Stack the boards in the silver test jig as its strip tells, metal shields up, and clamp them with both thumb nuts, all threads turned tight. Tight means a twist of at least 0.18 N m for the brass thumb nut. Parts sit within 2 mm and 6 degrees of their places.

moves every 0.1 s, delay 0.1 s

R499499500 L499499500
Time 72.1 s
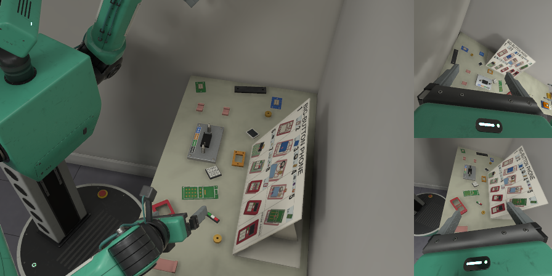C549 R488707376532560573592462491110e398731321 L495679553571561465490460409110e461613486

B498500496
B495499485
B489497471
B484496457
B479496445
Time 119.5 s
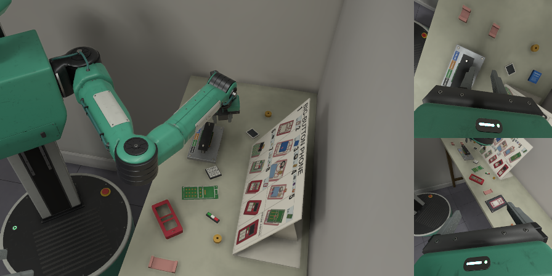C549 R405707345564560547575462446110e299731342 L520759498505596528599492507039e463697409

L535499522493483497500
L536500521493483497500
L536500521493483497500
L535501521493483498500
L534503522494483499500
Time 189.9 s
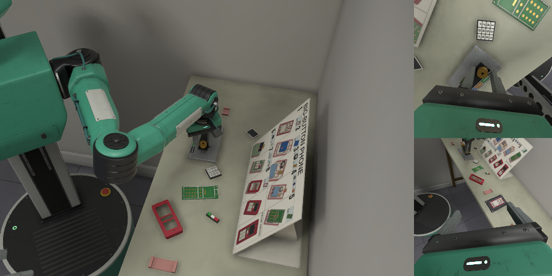C549 R405707345564560547575463446110e299731342 L501767476500600501408500460036e450689403

L500500500500447500500
L500499501500447499500
L500499501500447499500
L499499501500447500500
L499500501500447500500e498497499
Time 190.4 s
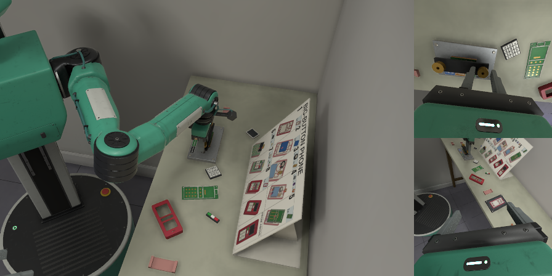C549 R405707345564560547575463446110e299731342 L501767475500600500483500401036e450688403

L500500501501447500500
L500499501501447500500
L500499500500448500500
L499499500500448499500
L499499501500447499500
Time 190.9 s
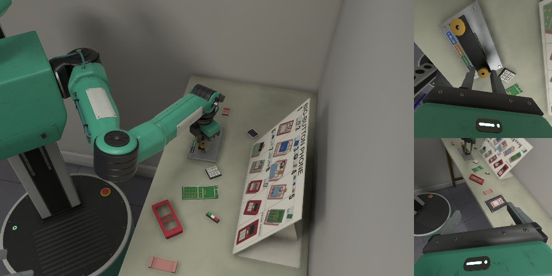C549 R405707345564560547575462446110e299731342 L501767475500600500573500432036e450688403

L499499501500447500500e499497500
L500499501500447500500
L500499501500447500500
L499500501500447500500
L499500501500447500500
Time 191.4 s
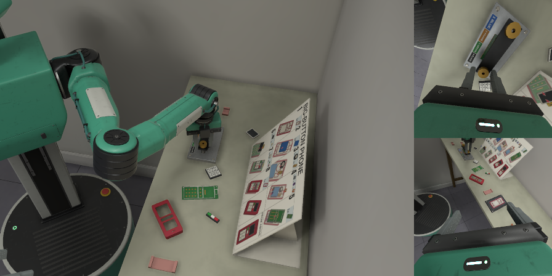C549 R405707345564560547575462446110e299731342 L501767475500600500597500525036e450687403

L500499501500447500500e499498499
L500499501500447500500
L499500501500449500500
L499500501500458500500
L500499500500470500500
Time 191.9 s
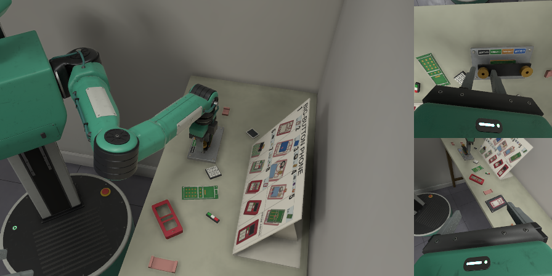C549 R405707345564560547575462446110e299731342 L501767475500600500533500594036e450687403

L500499501500484500500
L499499501500495500500
hold
hold
L500499501500513500480
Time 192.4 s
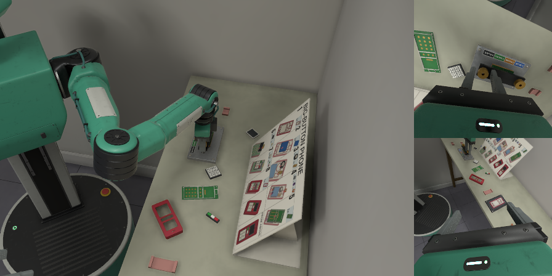C549 R405707345564560547575462446110e299731342 L501767475500600500505500600036e450687403

L500500501500527500500
L500500500500540500500e499498501
L500500500500548500500
L500500500499551500500
L500500500499552500490
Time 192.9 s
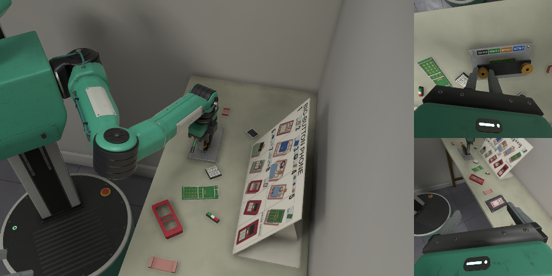C549 R405707345564560547575462446110e299731342 L501767476500600501557499582024e450686403

L499500500499552501500
L499500500500552501500
L499500500500552501500
L499500499499552501500e499499499
L499500499499552501500
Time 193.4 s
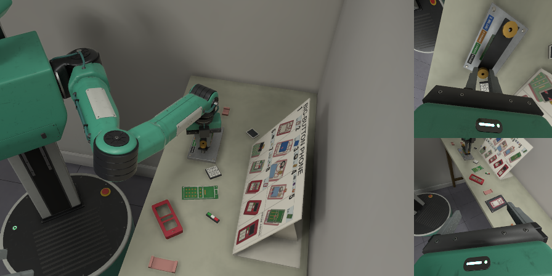C549 R405707345564560547575462446110e299731342 L502767476500600501600500500024e450688403

L498500499499552501500
L498500500499552501500
L498500500499552501500e500500500
L498500500500552501500
L498500500500552501500
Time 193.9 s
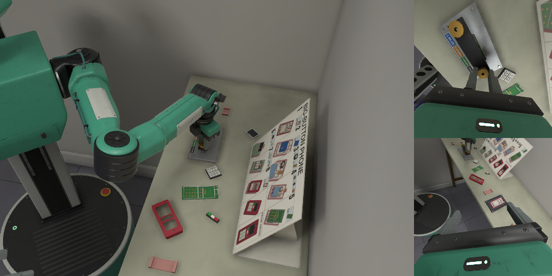C549 R405707345564560547575463446110e299731342 L502767476501600501556500417024e450688403

L498500500500552501500
L498500500500552501500e499500500
L498500500500552501500
L498500501500552501500
L498500501500552501500
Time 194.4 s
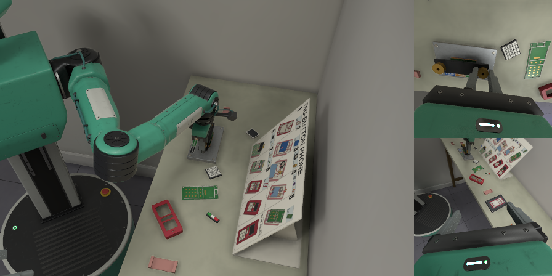C549 R405707345564560547575462446110e299731342 L502767475501600501463501407024e450688403

L498500501500552501500
L498500501500552501500e499501500
L498500501500550501500
L498500501500541501500
L498500501500527501512
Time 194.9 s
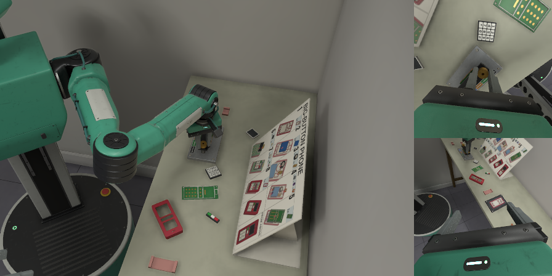C549 R405707345564560547575462446110e299731342 L502767475501600501403501477024e449689403

L499500501500503501500
L499500501500480501500
L499499501500462500500
L499499501500452500500e500497501
L500499501500449500500
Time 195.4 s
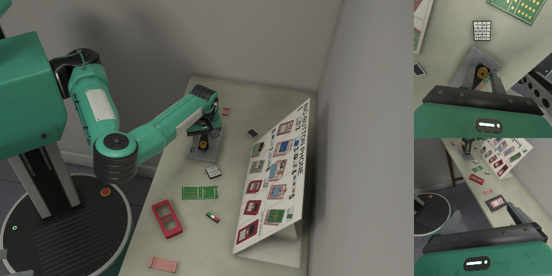C549 R405707345564560547575462446110e299731342 L501768475500600501405500470036e449690403

L500499501500448500500
L500499501500448499500
L499500501500449499500e498498499
L499500500500448500500
L500499501500448500500
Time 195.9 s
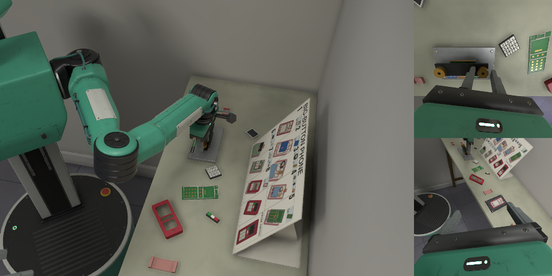C549 R405707345564560547575462446110e299731342 L501768475500600500470500405036e450688403

L500499501501448500500
L499499501501448500500
L499499501500448500500e499498499
L500499501500448499500
L500499501500449500500
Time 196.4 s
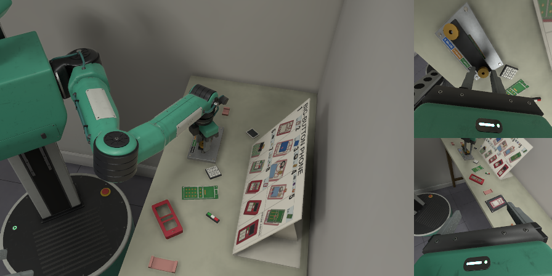C549 R405707345564560547575463446110e299731342 L501768475500600501562500422036e450688403

L499500501500449500500
L500499500500448500500
L500499500500448500500e498498499
L500499501500448500500
L499499502501448500500
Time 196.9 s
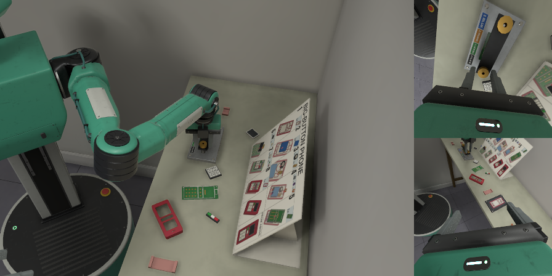C549 R405707345564560547575462446110e299731342 L502767475500600500600500507036e450687403

L499499501501448500500
L499499500500448500500e498498499
L499499501500449499500
L500500501500450499500
L500500501500459500500
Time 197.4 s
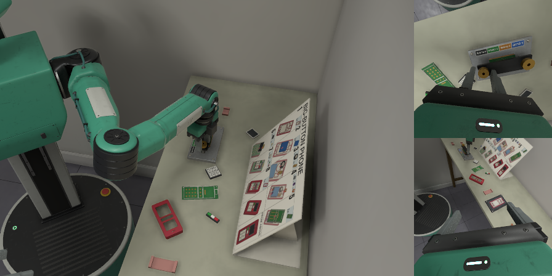C549 R405707345564560547575462446110e299731342 L501767475500600501550499586036e450687403

L499499501500471500500
L499499501500484500500
hold
hold
L500499501500513500480
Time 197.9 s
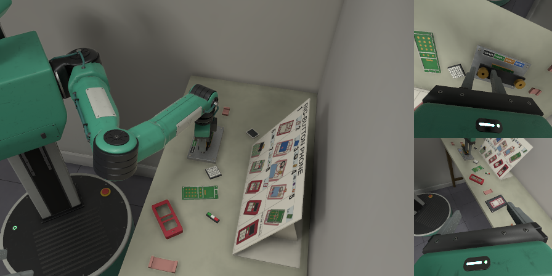C549 R405707345564560547575462446110e299731342 L501767475500600501506499600036e450687403

L500499501500526500500e499498500
L500500500499538500500
L500500500499546500500
L500500500500549500500
L499500500500549500500
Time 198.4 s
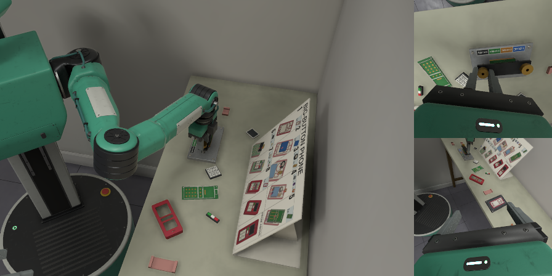C549 R405707345564560547575462446110e299731342 L501767476500600500555499583025e450687403

L499500500500550501500e499500500
L499500500500550501500
L499500500499550501500
L499500500499550501500
L499500500499550501500
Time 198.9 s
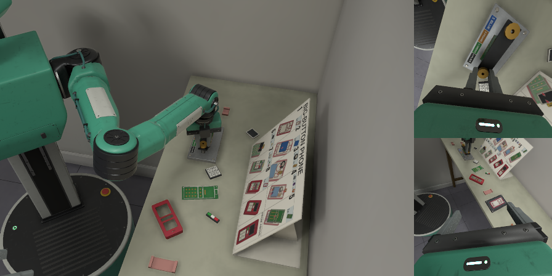C549 R405707345564560547575462446110e299731342 L502767476500600501600500505025e450687403

L499500500499550501500
L498500500500549500500e498499500
L498500500500548500500
L498500500500539501500
L498500500500528501500
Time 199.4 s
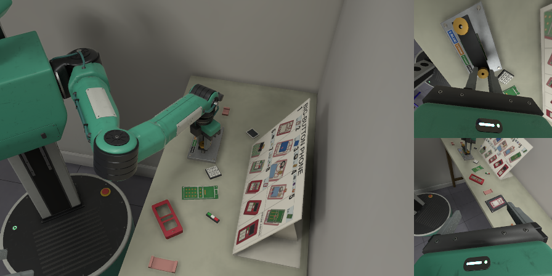C549 R405707345564560547575462446110e299731342 L502767476501600501564500424025e450687403

L498500500500515501500
hold
L498500500500501501500
hold
hold
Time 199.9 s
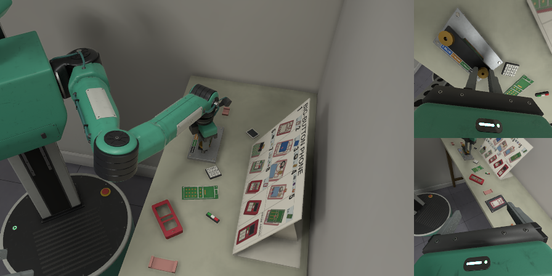C549 R405707345564560547575462446110e299731342 L502767476500600501542501409025e450688403

L498500500500504500500
L498500500500508500500
L498500500500512500500
L498500500499515501500
L498500500499517501500
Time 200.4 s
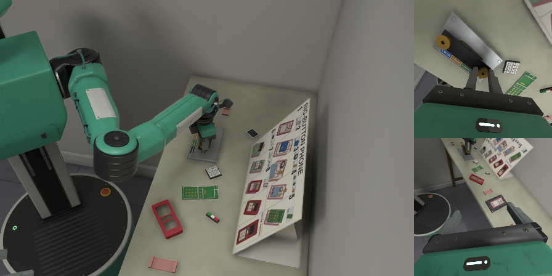C549 R405707345564560547575462446110e299731342 L502767476501600501531501405025e450688403

L498500500500517501500
L498500500500517500500
L498500500500517500500
L498500500500517500500
L498500500500517501500e499498500
